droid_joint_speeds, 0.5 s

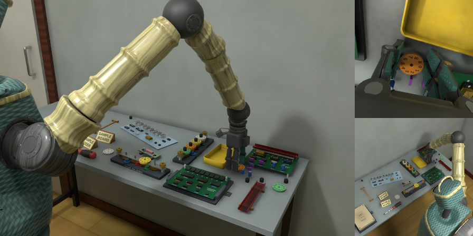R joints 142 29 -15 100 -21 -36 -95, 682 -570 29, 1 -1 -100, 99 -14 1, 47. Torso joints 546. Base. Camera -483 -908 715, 82 43 -38, 46 -89 0

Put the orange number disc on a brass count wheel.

[0.21, -0.11, -0.02, 0.12, 0.03, -0.10, 0.07, 0.65, 0.000, 0.000, 0.000, 0.000]
